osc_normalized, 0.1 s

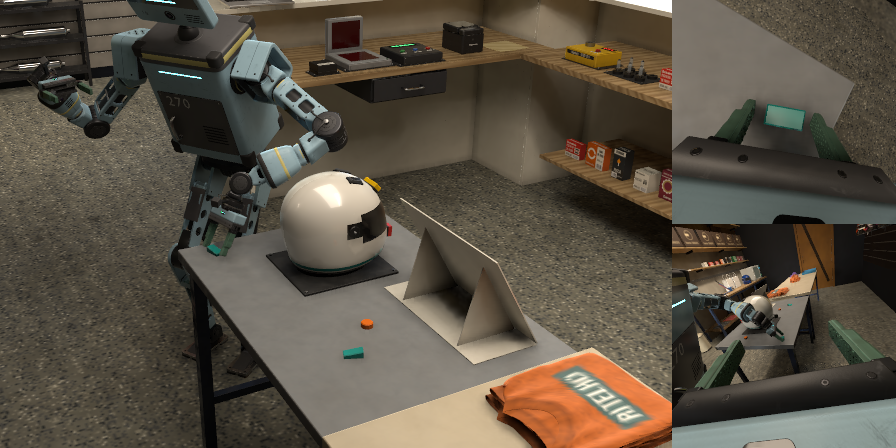R 366 -271 382, 31 95 -7, 95 -31 -2, 110. L 456 326 18, 49 -16 -85, -30 -95 0, 72. Base. Camera 2269 1698 1139, -80 -43 -42, -47 88 0

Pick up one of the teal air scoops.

[0.000, 0.000, 0.000, 0.000, 0.000, 0.000, -1.00, 0.000, 0.000, 0.000, 0.000, 0.000, 0.000, 0.40, 0.000, 0.000, 0.000]
